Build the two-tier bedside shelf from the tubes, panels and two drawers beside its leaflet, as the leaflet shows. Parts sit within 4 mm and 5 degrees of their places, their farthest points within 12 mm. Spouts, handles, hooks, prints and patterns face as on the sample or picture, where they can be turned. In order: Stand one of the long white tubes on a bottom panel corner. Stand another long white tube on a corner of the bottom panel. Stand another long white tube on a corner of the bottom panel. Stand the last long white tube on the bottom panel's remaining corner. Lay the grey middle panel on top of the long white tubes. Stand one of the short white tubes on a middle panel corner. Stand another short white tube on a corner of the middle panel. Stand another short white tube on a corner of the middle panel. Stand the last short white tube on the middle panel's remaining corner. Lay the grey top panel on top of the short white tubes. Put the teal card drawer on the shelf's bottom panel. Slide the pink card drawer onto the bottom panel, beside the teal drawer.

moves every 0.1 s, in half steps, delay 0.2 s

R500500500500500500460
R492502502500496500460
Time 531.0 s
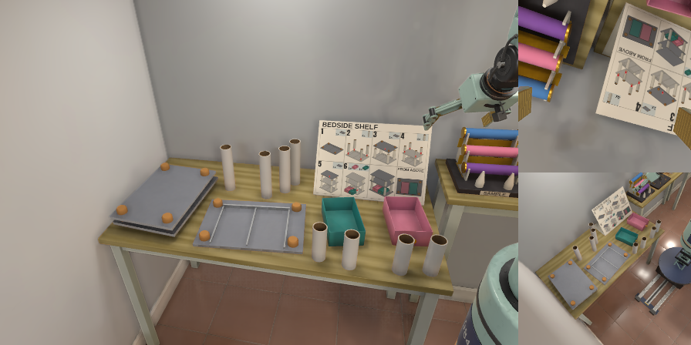C533 R651633516501577564400501500176e644453435

R478502504500488500460
R458504507500474500500
R441506512500462500460
R430506515500454500460
R422506517500448500460
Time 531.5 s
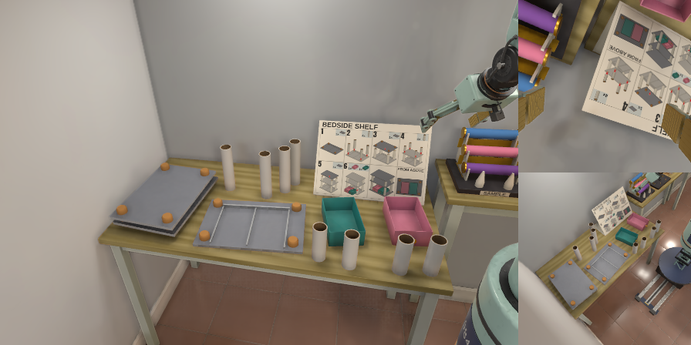C533 R642634518489577563402503480135e644454437

R417506515500446500460
R417508515502444499469
R415510515502444499500
R417510515501444498500
R417510515501442496500
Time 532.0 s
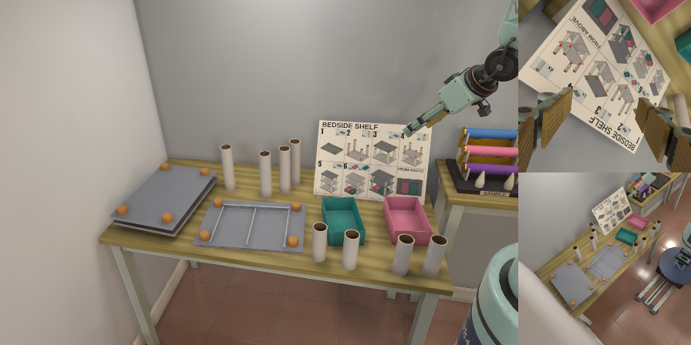C533 R622636522466578553420506440086e643458442

R414510513500442494500
R415512515500444492500
R415512515500444492500
R414510513501444489500
R413512516501444487500
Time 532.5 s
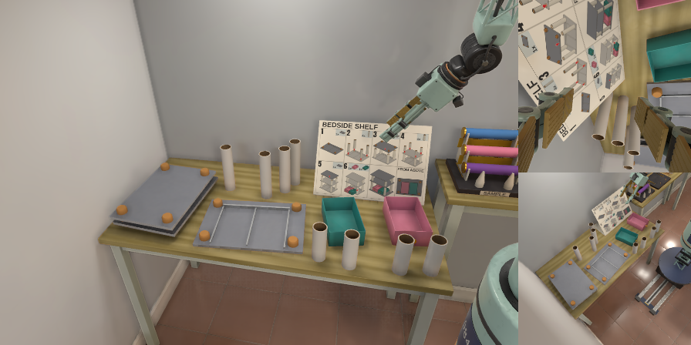C533 R600639526451581531460510409086e635463450

R411512516502446483500
R413514516501450481500
R411514514500452479500
R411514514502452477500
R409516517503454474500
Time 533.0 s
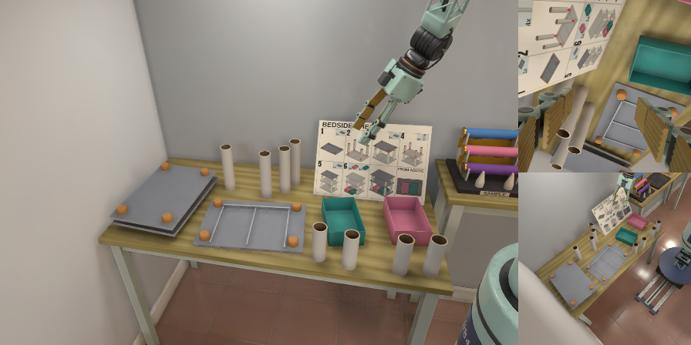C533 R577642530456589506510512401086e617469458

R409516517507458471500
R407518517508460469500
R405520518510462468500
R406520520514466467500
R408520519518468466500
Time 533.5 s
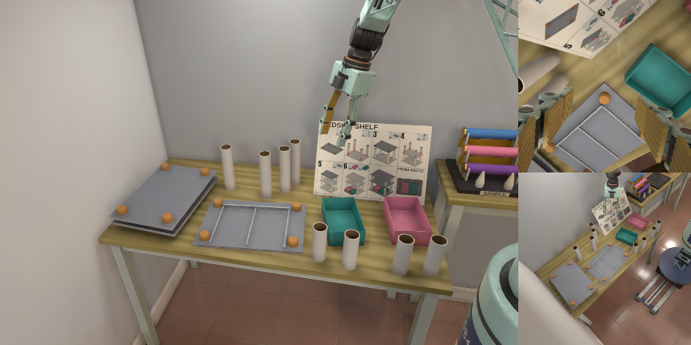C533 R550647535484599497553505416086e590476461

R404520520520470466500
R403524523522472467500
R401524525527474470500
R403524525529476471500
R409522523530480475500
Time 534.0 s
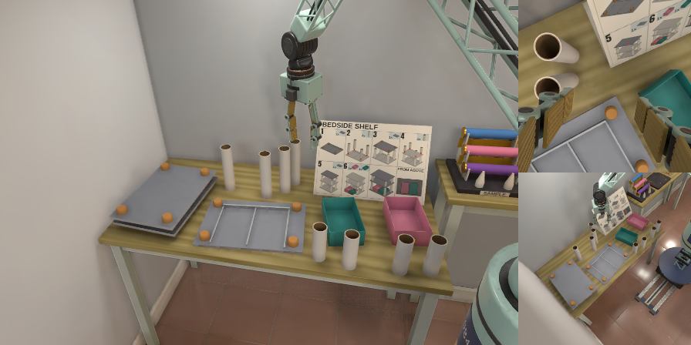C533 R527652541511599511573499432086e559487458

R418522520530484479500
R438516515523488487500
R458512512517490493500
R479506506512494497500
hold
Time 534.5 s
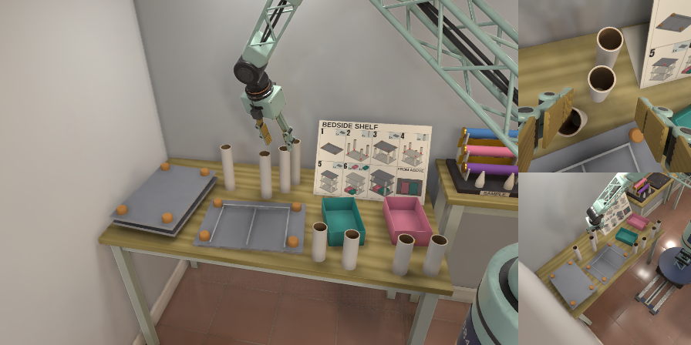C533 R508657546524592532581499442086e539496453

R502502499
hold
hold
R503508503
R508520508500502500500
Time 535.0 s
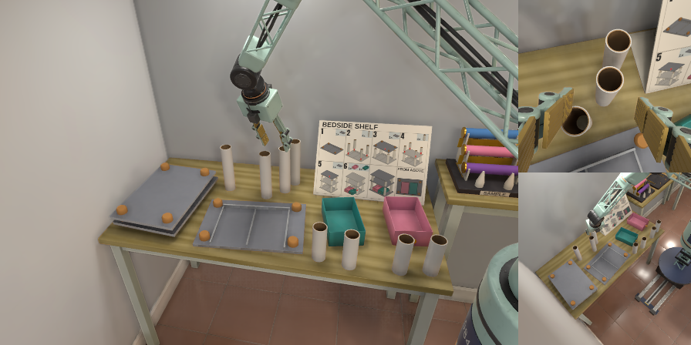C533 R507657546524591535582500443086e538496452

R515540517
R519558524500504500500
R524570529
R527576530500504500500
R524570527501504502500
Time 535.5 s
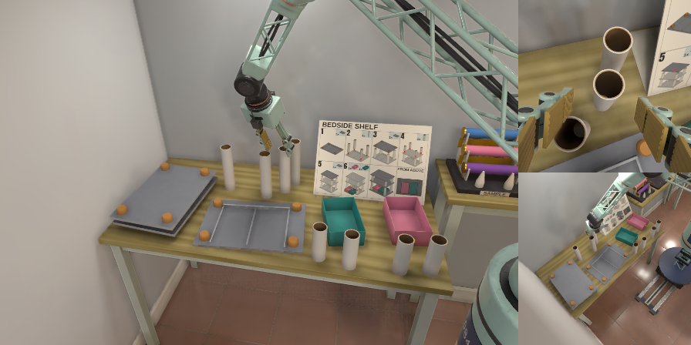C533 R511669551525591533581499441086e537505459

R519562524502504501500
R515546517
R510532512
R504516507
hold
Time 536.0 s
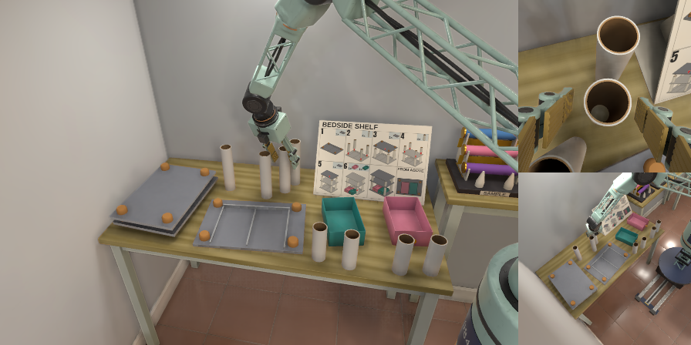C533 R516684557526591533579500438086e537517467

hold
R499500498500500500460
R500500500500500500460
R500500500500500500460
R500500500500500500465
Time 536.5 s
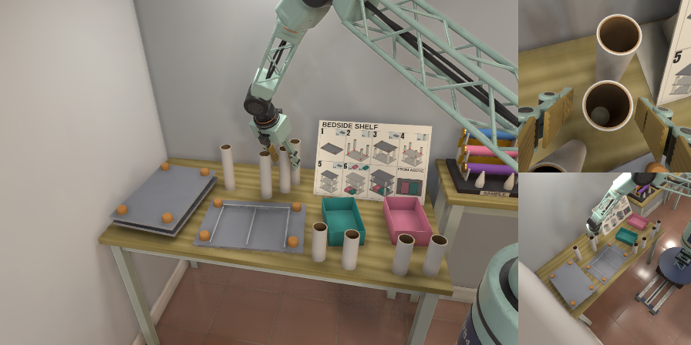C533 R516685557526591533579500439077e537517467

hold
hold
hold
R500488500
R500472500
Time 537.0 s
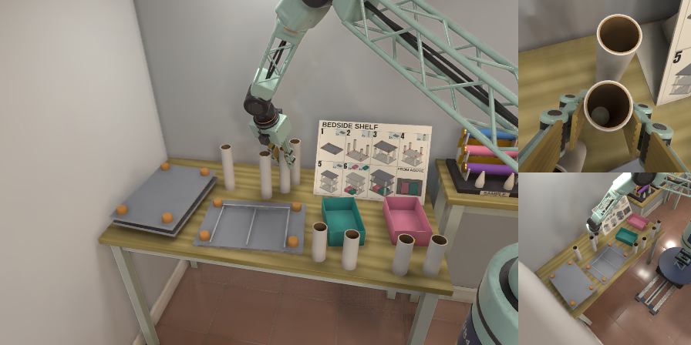C533 R516685557526591533579500439043e537517467

R499444498
R500420494498498501500
R501412475493488496500
R503418449486472494500
R502436425481460493500
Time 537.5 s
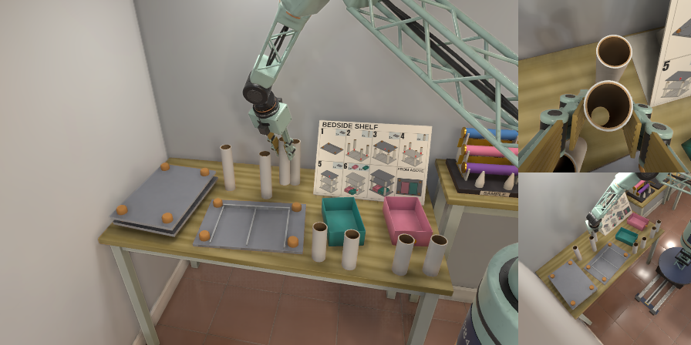C533 R516669555525591533581499442043e541505462

R506452409480454495500
R503466399480452501500
R505474397480454510500
R504478395483456515500
R505484397487460520500
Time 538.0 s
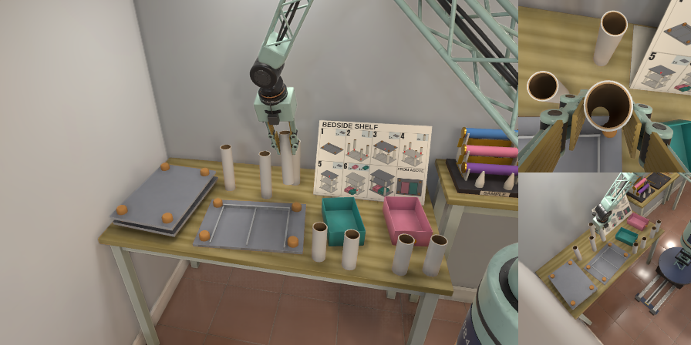C533 R516657531513595528598493480043e549483448

R505490405491466521500
R505494420497472518500
R504500431500476515500
R503504435501478512500
R504504441503480510500
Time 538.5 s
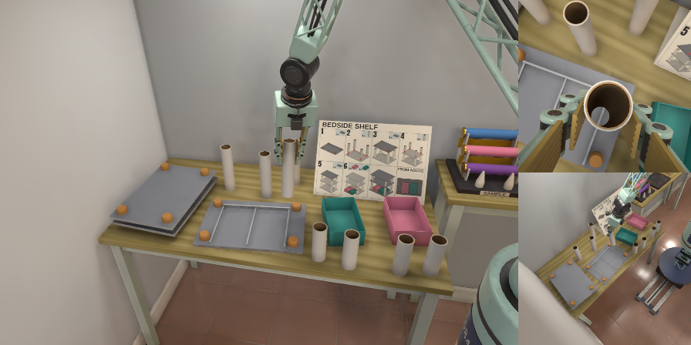C533 R516654508489596527599508511043e559469438

R502510441504480507500
R500514440505480505500
R500520432509476502500
R500522423512468499500
R500526419513462496500
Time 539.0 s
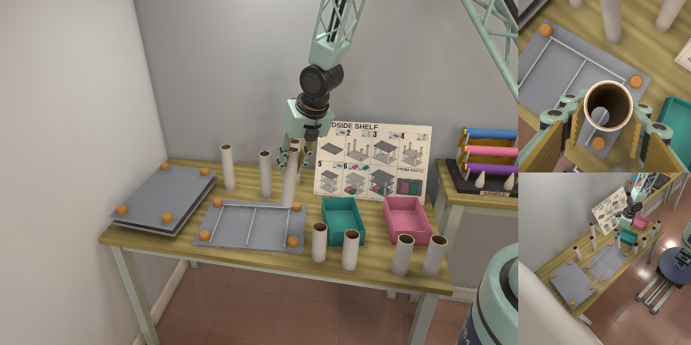C533 R517655493477593529594513531043e560466435

R501536421514458492500
R499550430513458488500
R500562454508472490500
R500564477501486496500
R498552494499494498500
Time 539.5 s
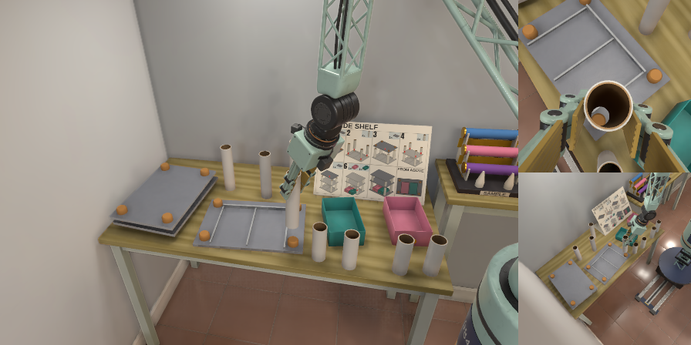C533 R517666475473590533579500562043e549472435

R500532500
R502514499
hold
hold
hold
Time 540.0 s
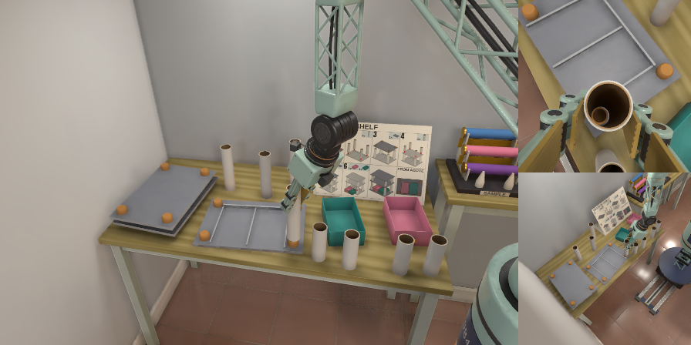C533 R518674474473591533577500564043e545479440

R498510501
R498518501
R498524501
R500522500501500502500
R500522500
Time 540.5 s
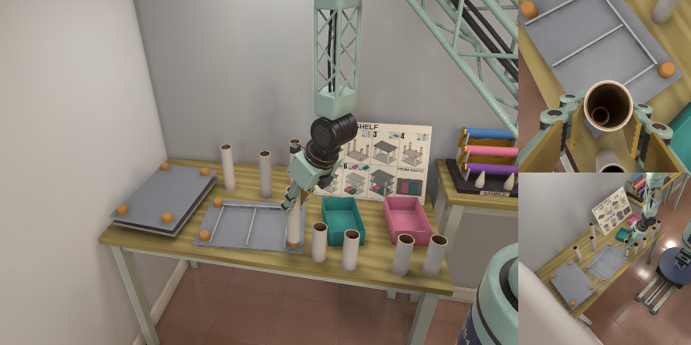C533 R517677474473591532577500564043e543482442

R500526500
R499528498
R500526500
R500516500
hold
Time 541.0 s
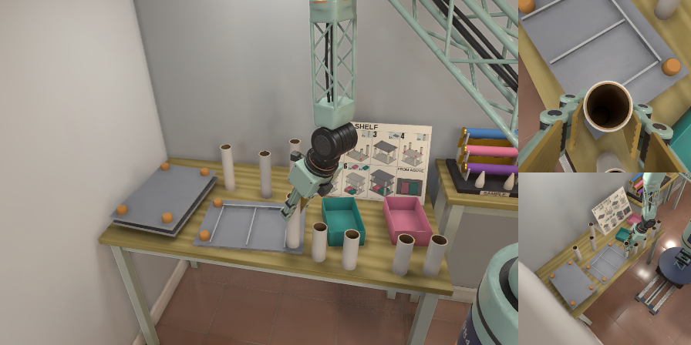C533 R517682474472590533577500564043e540488446

hold
hold
R502502499499500498533
hold
hold
R500498500
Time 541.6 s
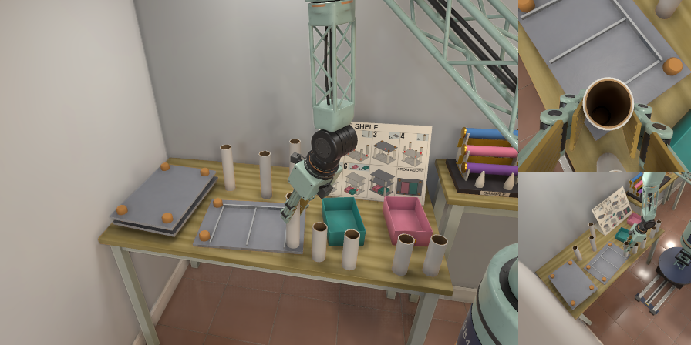C533 R517683474473590533577500564043e540489447

R504482493
R509464487
R514436484501500502500
R513416486503500503500
R505400496505500505500
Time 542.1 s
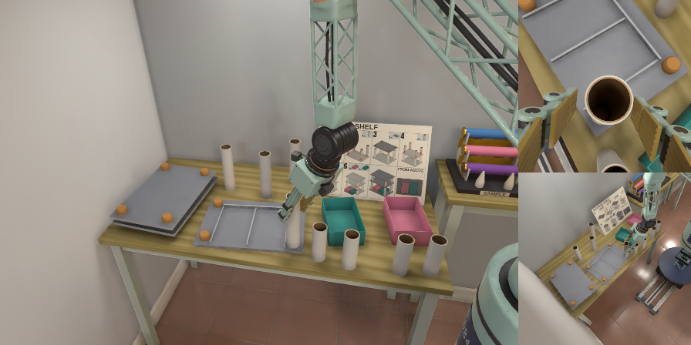C533 R519676472473590533577500564076e544481442

R491398513508500506500
R484410540510502508500
R483424565513504509500
R491452589511508509500
R502476605508512508500
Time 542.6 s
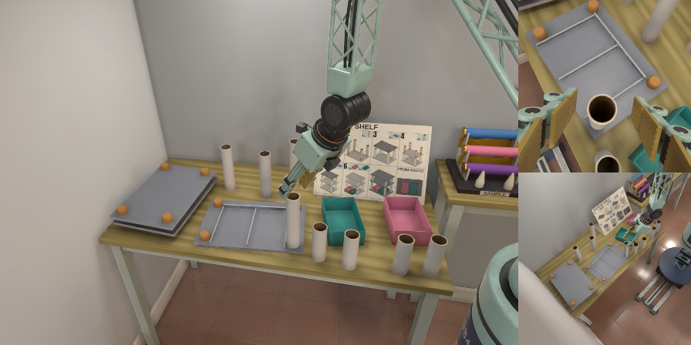C533 R518653476468586539578500563076e557463428

R512500611508512506500
R518512609507512504500
R521520606507512502500
R523526606505514503500
R523530606505514503500
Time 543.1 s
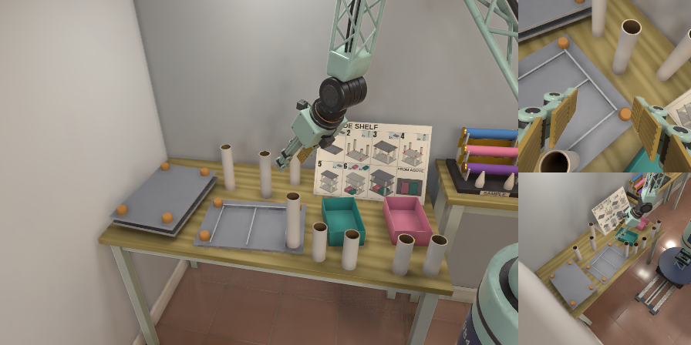C533 R520650503468582547583501555076e564467439

R525532605507512502500
R524530603506510500500
R524532603504510501500
R524532603502512499500
R524530601502510499500
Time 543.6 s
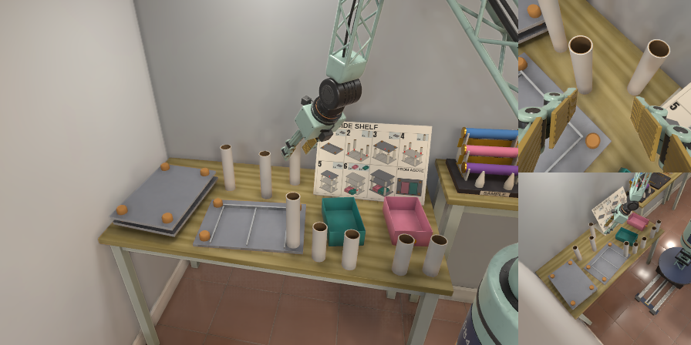C533 R526657531472581552588501547076e568479455

R519526590499508498500
R517520578499508498500
R512514557499506496500
R508510537497504497500
R505506517
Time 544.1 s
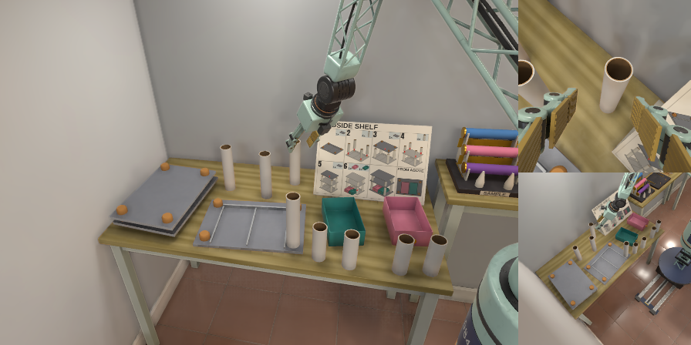C533 R532664555477582552592501540076e571488465

hold
hold
hold
R496514509
R491530519
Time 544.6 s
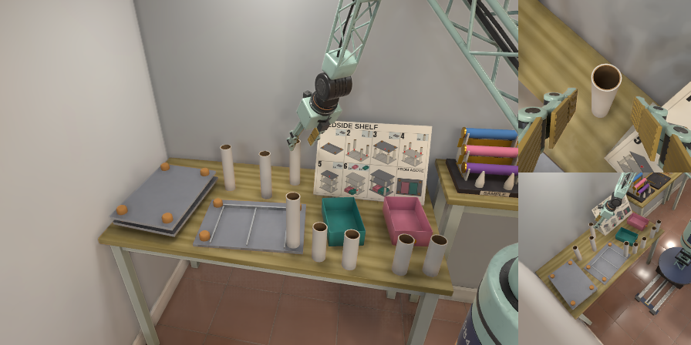C533 R533665558478583551592500539076e572489466

R486552531
R483564538
R482564540
R483558536502500501500
R488542526
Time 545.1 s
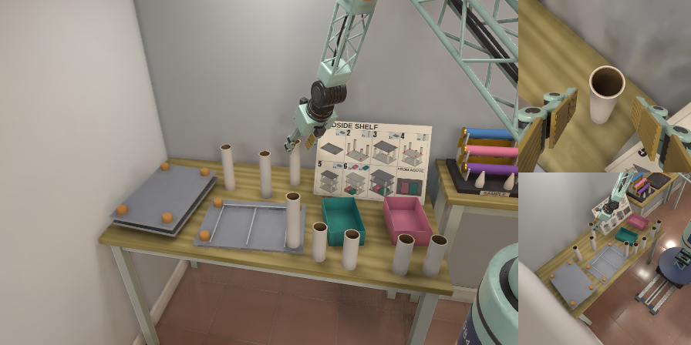C533 R530676565479584550592500539076e568502474

R493528519
R496512509
hold
hold
hold
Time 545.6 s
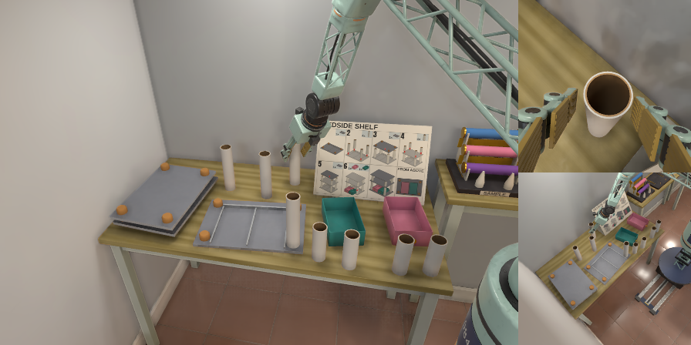C533 R527684570478583551592500539076e566509478

R500502500500500500466
hold
hold
hold
hold
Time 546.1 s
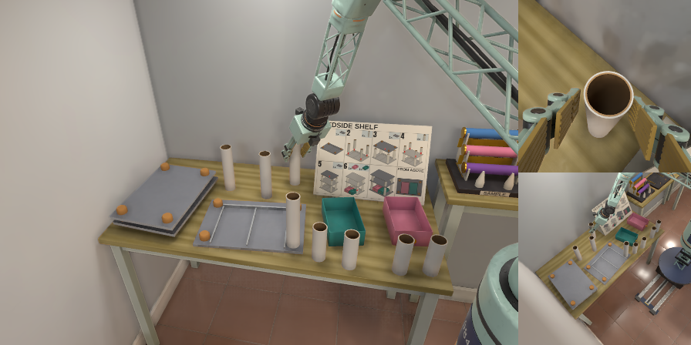C533 R527685570478583551592500539047e566509478

hold
hold
hold
R500490500
R500474500
R501448496
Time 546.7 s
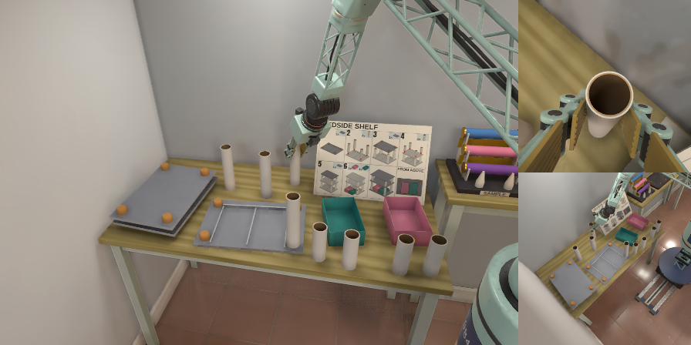C533 R527684570478583551592500539042e566508478

R499424490
R500418469500498500500
R498434438500496500500
R496460412499496498500
R495480398498494499500
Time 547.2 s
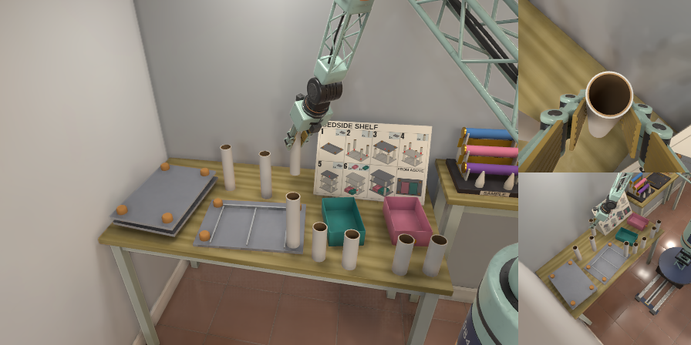C533 R527667563477582552592500540042e569493468

R493494392498494499500
R494496390498492501500
R492498390498492501500
R494502394496492499500
R494518410496492499500
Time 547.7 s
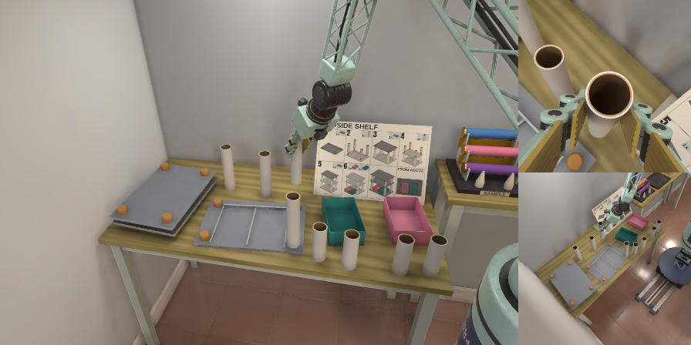C533 R526663535474582551589500545042e565483457

R495540437
R499554465
R498546484
R500526494498498501500
R500510500
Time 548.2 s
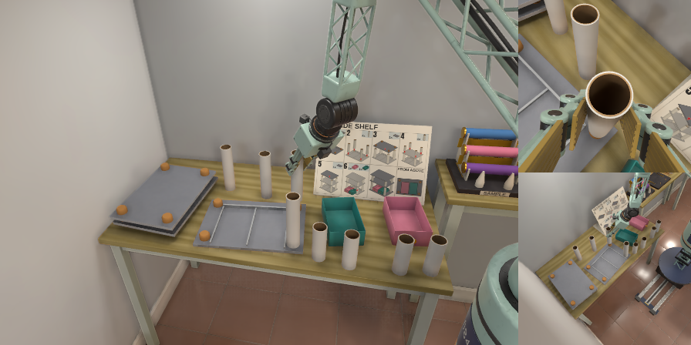C533 R525673521473583549588500548042e559487458

R500504500
hold
hold
R500510500
R500520500
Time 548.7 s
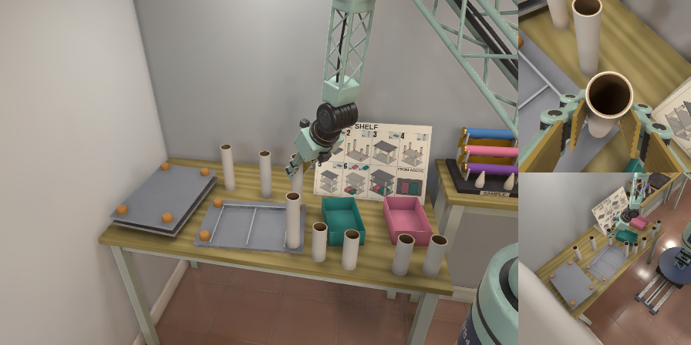C533 R525674521472583549587500549042e559488459

R498524501
R500522500
R499522498
R500528500
R500530500
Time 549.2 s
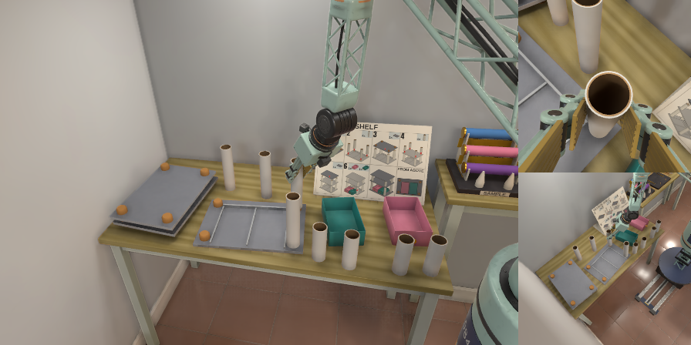C533 R525679521472583549587500549042e557492462

R502528499
R501518498
hold
hold
hold
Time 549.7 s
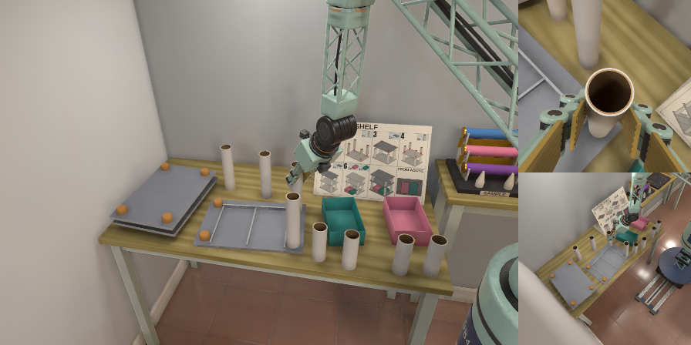C533 R525683521472583549587500549043e556496465

R500504500499500498533
R500502500
R500500500
R501498498
R504484491
R509466481
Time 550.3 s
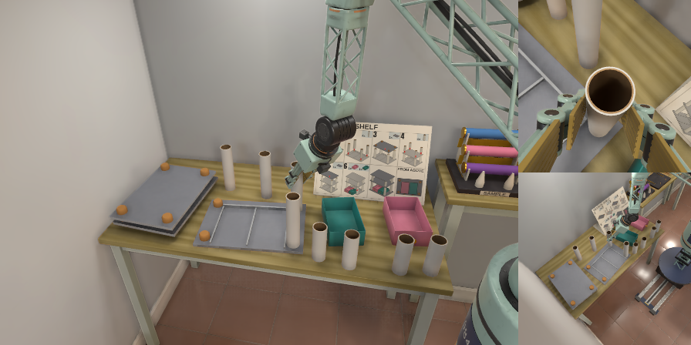C533 R525683521473583549587500549061e556496464

R518442468
R523422463
R522406461
R517400470
R496408499500498500500
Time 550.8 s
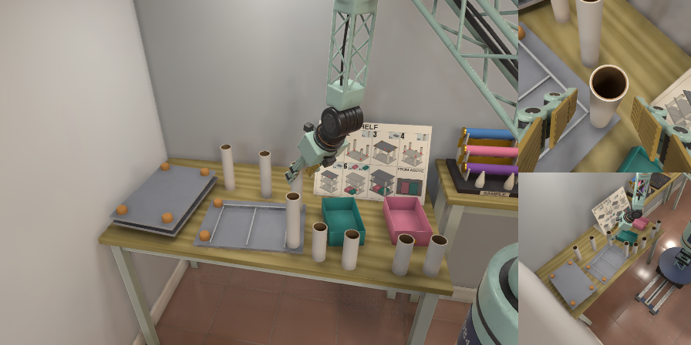C533 R529669513473583549587500549076e562481454

R471426531
R446464560
R431498575500498500500
R426528578500496500500
R428540572501496502500
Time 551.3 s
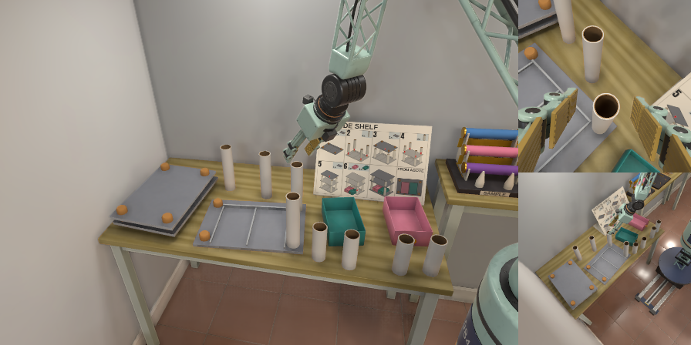C533 R522652519472583549587500550076e564472445

R437546559501496502500
R446548546
R460538530502498501500
R474524518
R488512510
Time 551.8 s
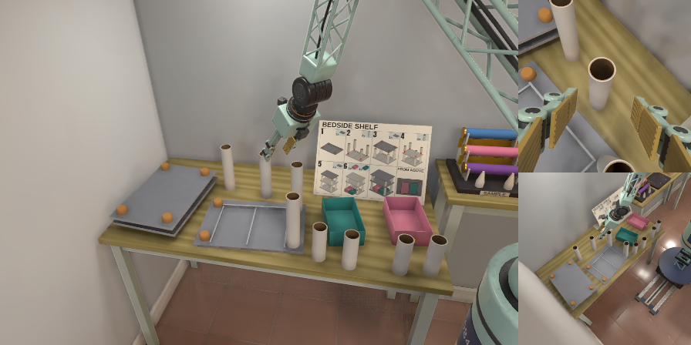C533 R506662535471584547585500552076e555485454

hold
hold
R502502499
hold
hold
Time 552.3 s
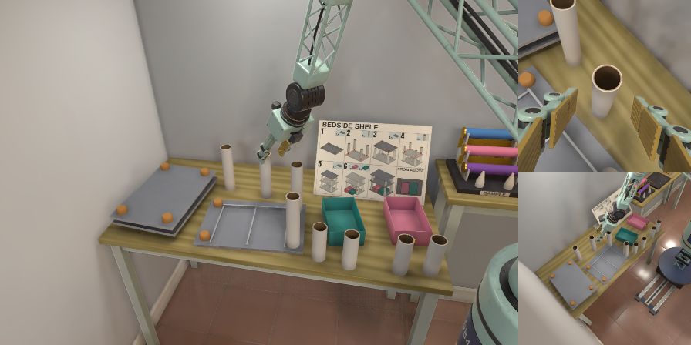C533 R503665537471583547585500552076e554487455

R496514507
R490530517
R481552528
R477562536
R477566536
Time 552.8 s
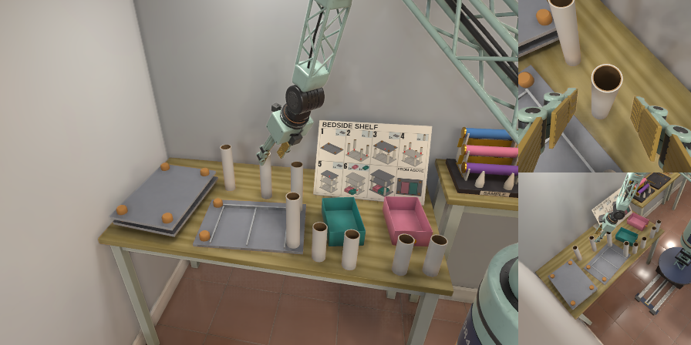C533 R502669539471583547585500552076e552493459

R480558534
R484540525
R490526515
R495514505
R499504502
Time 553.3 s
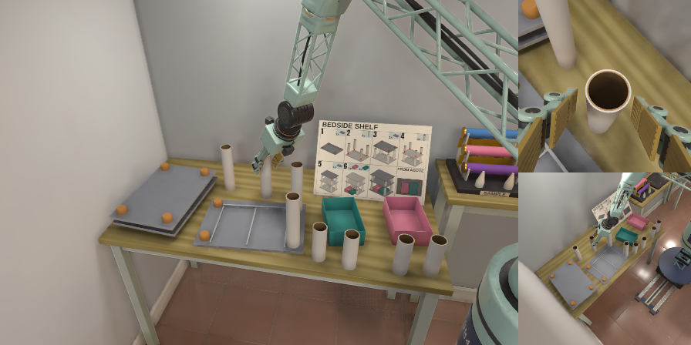C533 R497684548471583547585500553076e547506466

hold
hold
R500500500500498500466
hold
hold
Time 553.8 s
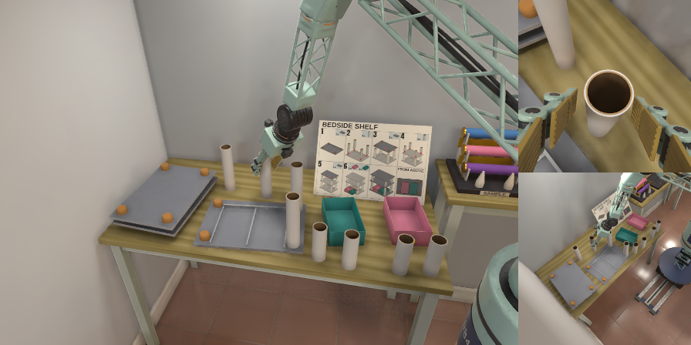C533 R497685548471583547585500553076e547507467

hold
hold
hold
hold
hold
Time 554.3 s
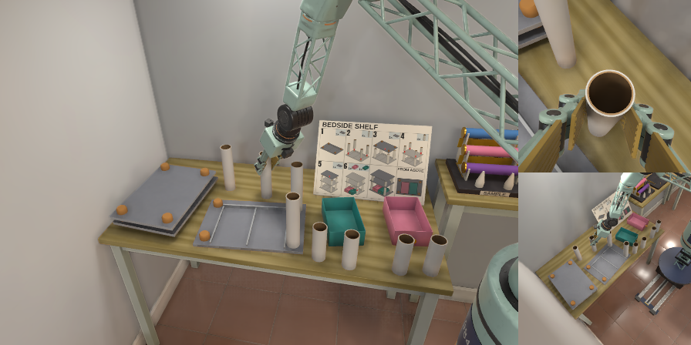C533 R497685548470583547585500553043e547507467

R500490500
R500472500
R498448499
R494426493
R479422477500496500500
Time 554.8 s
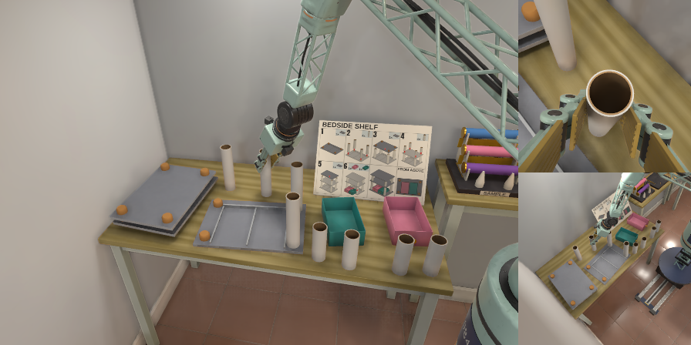C533 R496679548470583547585500553043e549502465

R460436451500492500500
R440462434500490500500
R429482424500488500500
R428494420499488498500
R428498420498486501500
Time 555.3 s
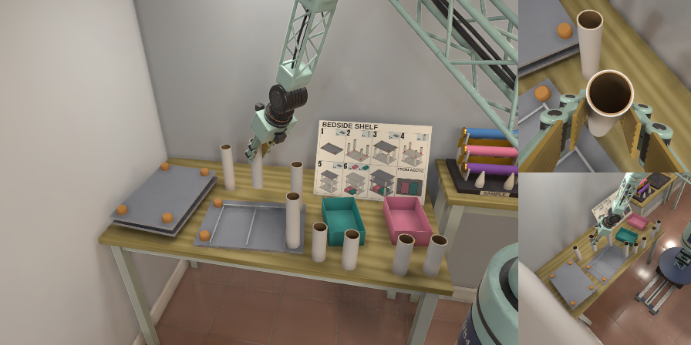C533 R485665535467583546581500559043e545490452

R428496418498486501500
R428496418498486501500
R427496416498486501500
R428496418499484502500
R428496420499484502500
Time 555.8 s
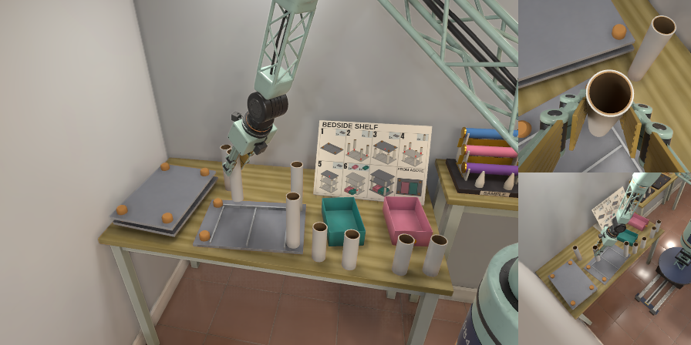C533 R466664513463583541573499568043e533488440

R428498418498484501500
R428500418498486501500
R431502422498486501500
R442518433498488501500
R460540453499490502500
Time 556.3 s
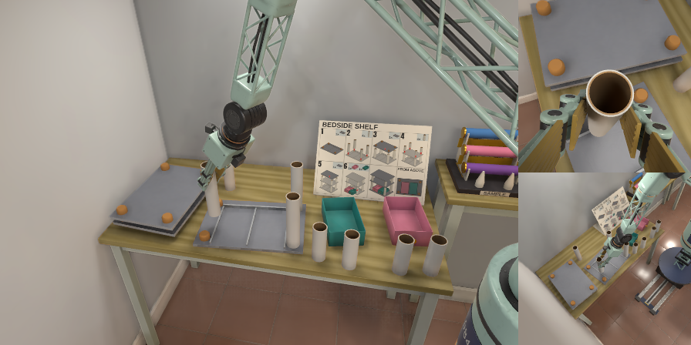C533 R447664492458583536564499577043e523488428

R477550475
R490542492
R499526498
hold
hold
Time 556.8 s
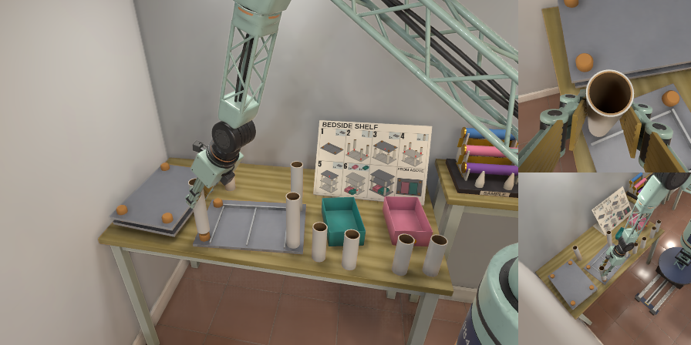C533 R441673486456583534561500579043e516495428

hold
R500512500
R499522498
R499526498
R502522499
